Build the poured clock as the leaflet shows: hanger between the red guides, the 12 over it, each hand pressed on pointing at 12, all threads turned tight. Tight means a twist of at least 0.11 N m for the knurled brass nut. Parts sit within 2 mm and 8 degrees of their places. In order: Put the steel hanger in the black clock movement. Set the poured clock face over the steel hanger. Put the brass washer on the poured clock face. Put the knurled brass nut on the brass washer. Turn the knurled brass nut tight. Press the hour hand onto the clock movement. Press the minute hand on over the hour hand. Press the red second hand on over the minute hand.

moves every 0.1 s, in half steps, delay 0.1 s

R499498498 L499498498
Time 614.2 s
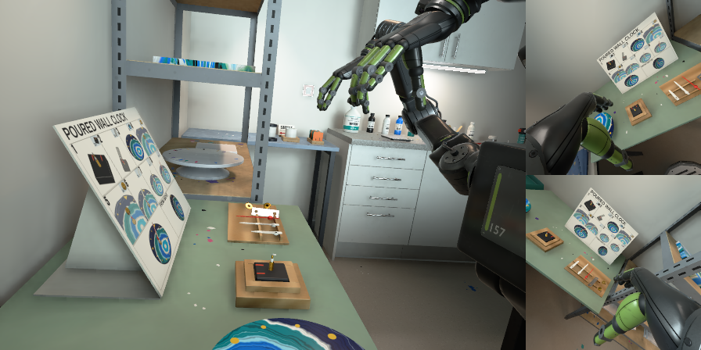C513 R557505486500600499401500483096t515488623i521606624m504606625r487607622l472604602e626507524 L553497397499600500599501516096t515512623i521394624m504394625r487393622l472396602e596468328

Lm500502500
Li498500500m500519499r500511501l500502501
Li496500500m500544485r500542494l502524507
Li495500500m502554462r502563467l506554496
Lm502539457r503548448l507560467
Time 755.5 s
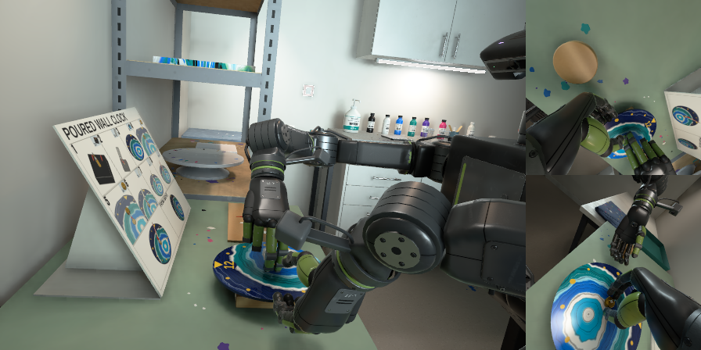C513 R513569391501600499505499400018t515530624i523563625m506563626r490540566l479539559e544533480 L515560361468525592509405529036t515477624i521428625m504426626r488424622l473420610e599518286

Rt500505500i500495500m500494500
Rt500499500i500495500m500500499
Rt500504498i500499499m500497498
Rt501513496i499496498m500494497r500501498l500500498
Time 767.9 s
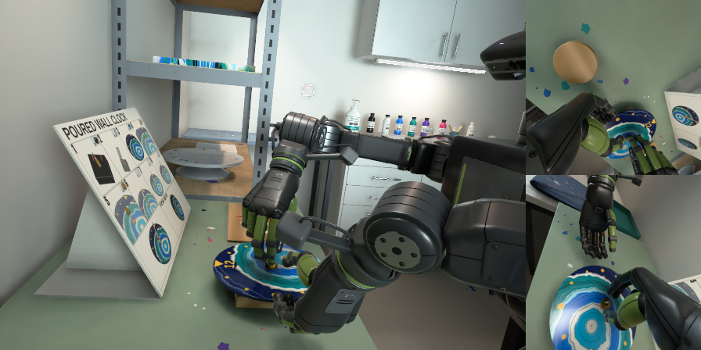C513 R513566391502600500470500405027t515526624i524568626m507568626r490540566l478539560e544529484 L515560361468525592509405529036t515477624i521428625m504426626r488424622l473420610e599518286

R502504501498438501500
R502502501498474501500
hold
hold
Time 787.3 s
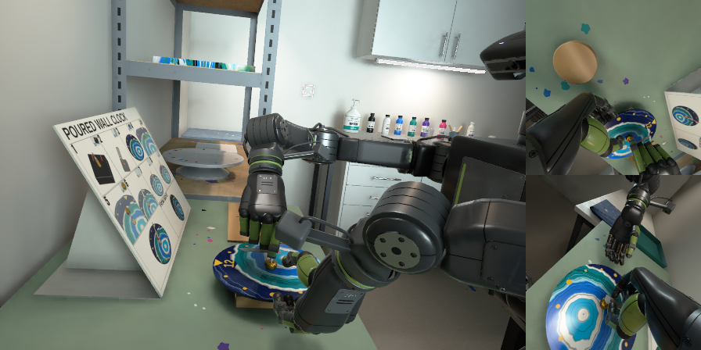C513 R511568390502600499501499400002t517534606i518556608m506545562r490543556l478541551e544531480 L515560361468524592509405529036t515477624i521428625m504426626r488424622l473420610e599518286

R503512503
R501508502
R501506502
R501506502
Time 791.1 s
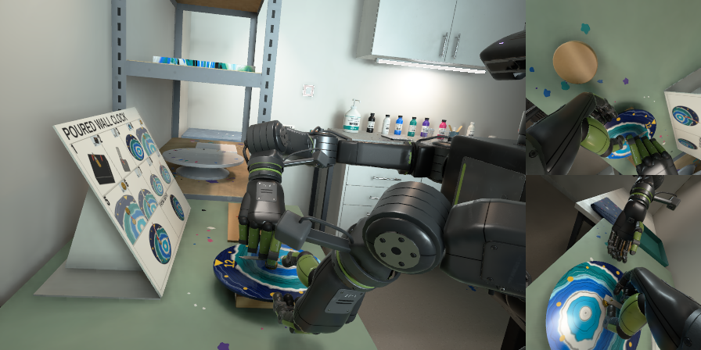C513 R512570391502600499501499400011t518529607i518565608m506543573r490541562l479540557e544532480 L515560361468525592509405529036t515477624i521428625m504426626r488424622l473420610e599518286

R502472529500502500500r500500502l500500502e505484524
R505474551500504500500r500500502e508488541
R508482573500504500500r500500502e514498560
R508488589498504501500l501499501e524502578
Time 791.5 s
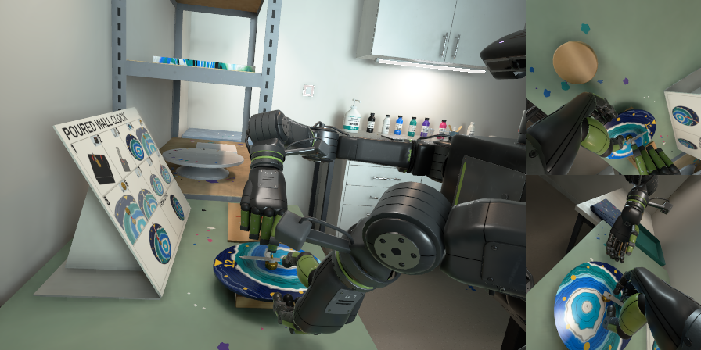C513 R512565398502600500499500400011t518529607i518565608m506543574r490541565l478540559e546530489 L515560361468525592509405529036t515477624i521428625m504426626r488424622l473420610e599517286

R509496600500504500500r500499501e529506581
R509498604499504498500e538506583
R509496604499506498500
R508500602502506499500
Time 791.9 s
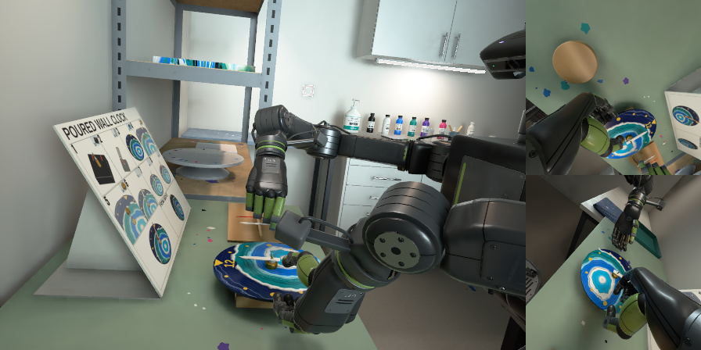C513 R513564420502600499496499400011t518529607i518565608m506543574r490540566l479539560e553531507 L516560361468525592509405529036t515477624i521428625m504426626r488424622l473420610e599518286

R509504600502504499500
R509514598500504500500
R508524594500504500500
R507530584500504500500
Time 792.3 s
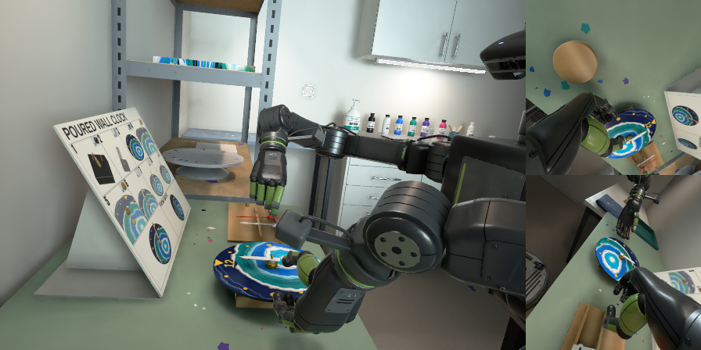C513 R515566441501600499492499400011t518529607i518565608m506543574r490540566l479539560e564534521 L515560361468524592509405529036t515477624i521428625m504426626r488424622l473420610e599518286

R506530567500504500500e539506538
R506524546
R504514528
R502506514
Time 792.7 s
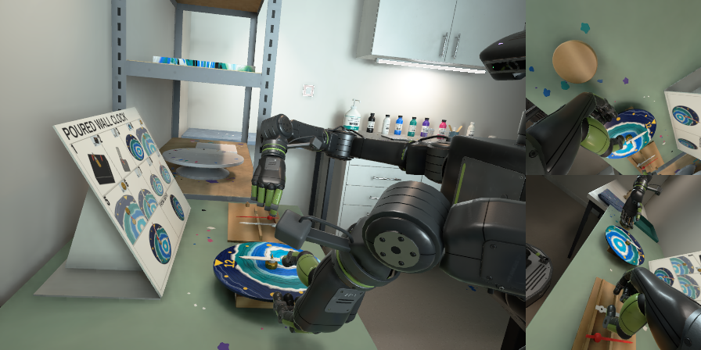C513 R516572454501600499490499401011t518529607i518565608m506543574r490540566l479539560e571536527 L516560362468525591509405529036t515477624i521428625m504426626r488424622l473420610e599518286

hold
hold
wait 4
R501498498
hold
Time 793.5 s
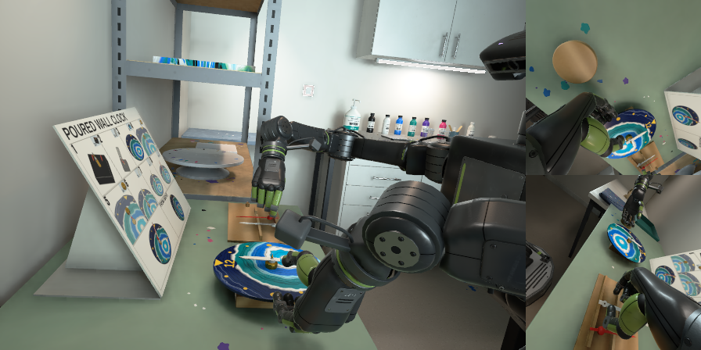C513 R516573455501600499490499401011t518529607i518565608m506543574r490540566l479539560e571536527 L515560362468525591509405529036t515477624i521428625m504426626r488424622l473420610e599518286

hold
hold
R502504501
R502510501
R502518499
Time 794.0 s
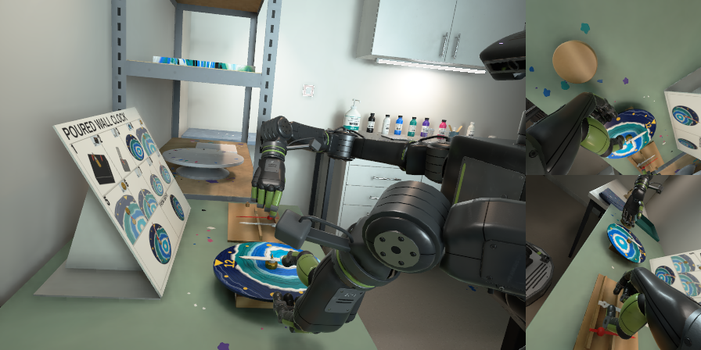C513 R516574455501600499490499401011t518529607i518565608m506543574r490540566l479539560e571536528 L515560362468525591509405529036t515477624i521428625m504426626r488424622l473420610e599518286

R502522499
R502522499
R502518501
R502514501
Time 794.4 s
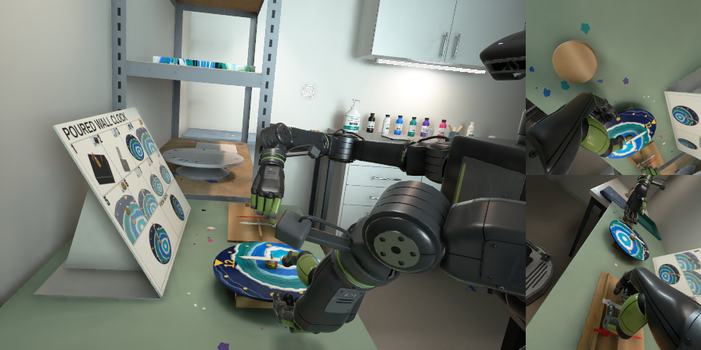C513 R516579454501600499490499401011t518529607i518565608m506543574r490540566l479539560e571538528 L515560362468525591509405529036t515477624i521428625m504426626r488424622l473420610e599518286

R502508499
hold
hold
hold
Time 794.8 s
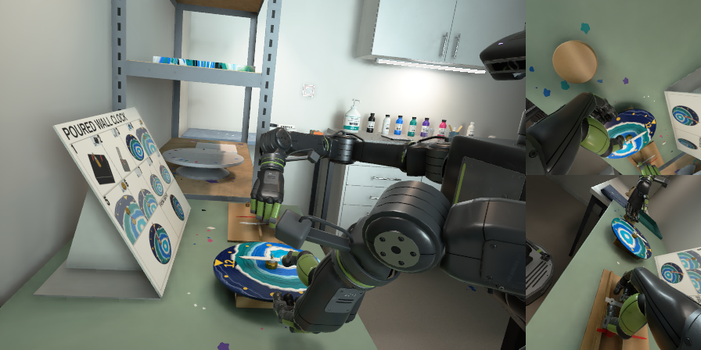C513 R516580454501600499490499401011t518529607i518565608m506543574r490540566l479539560e571539528 L515560362468525591509405529036t515477624i521428625m504426626r488424622l473420610e599518286

Rt500505500i501494500
hold
Ri501494500
Ri500494500
Rt500501500i500494500
